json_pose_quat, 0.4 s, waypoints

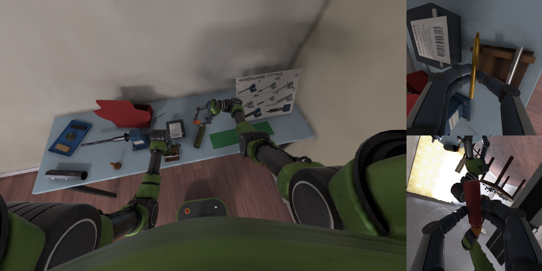R 551 -35 278, -56 82 -15, -64 -54 -55, 19, tips 0 -18 144, 12 18 146, -12 18 146. L 516 159 69, 49 -1 -87, -87 -2 -49, 3, tips 0 9 144, 12 -11 146, -12 -11 146. Base. Camera 99 -8 961, 46 -6 -88, -12 -99 0
{"right": {"position": [0.551, -0.035, 0.278], "rotation": [0.458, -0.745, 0.146, 0.462], "gripper": 0.019, "thumb": [0.000, -0.018, 0.144], "index": [0.012, 0.018, 0.146], "middle": [-0.012, 0.018, 0.146]}, "left": {"position": [0.516, 0.159, 0.069], "rotation": [0.175, -0.690, 0.677, -0.186], "gripper": 0.003, "thumb": [0.000, 0.009, 0.144], "index": [0.012, -0.011, 0.146], "middle": [-0.012, -0.011, 0.146]}, "base": [0.000, 0.000, 0.000]}

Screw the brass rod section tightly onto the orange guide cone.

{"right": {"position": [0.557, -0.034, 0.278], "rotation": [0.483, -0.748, 0.138, 0.433], "gripper": 0.004, "thumb": [0.000, 0.008, 0.133], "index": [0.012, -0.007, 0.134], "middle": [-0.012, -0.007, 0.134]}, "left": {"position": [0.503, 0.130, 0.112], "rotation": [0.151, -0.651, 0.680, -0.302], "gripper": 0.000, "thumb": [0.000, -0.007, 0.136], "index": [0.012, 0.002, 0.140], "middle": [-0.012, 0.004, 0.140]}}
